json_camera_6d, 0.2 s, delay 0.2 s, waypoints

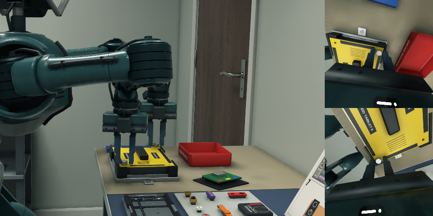R -98 132 1260, -3 99 14, 100 3 -3, 23. L -19 103 1477, -3 99 15, 98 1 17, 23. Base. Camera 371, 3 -99 -14
{"right": {"position": [-0.098, 0.132, 1.260], "rotation": [0.037, -0.134, 0.990, 0.999, 0.035, -0.033], "gripper": 0.023}, "left": {"position": [-0.019, 0.103, 1.477], "rotation": [-0.171, -0.150, 0.974, 0.985, 0.006, 0.174], "gripper": 0.023}, "base": [0.000, 0.000, 0.000]}

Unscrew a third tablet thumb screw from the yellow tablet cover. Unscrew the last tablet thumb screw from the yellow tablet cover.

{"right": {"position": [-0.098, 0.133, 1.260], "rotation": [0.448, -0.107, 0.888, 0.894, 0.089, -0.440], "gripper": 0.023}, "left": {"position": [-0.019, 0.104, 1.477], "rotation": [0.253, -0.135, 0.958, 0.967, 0.067, -0.246], "gripper": 0.023}, "base": [0.000, 0.000, 0.000]}
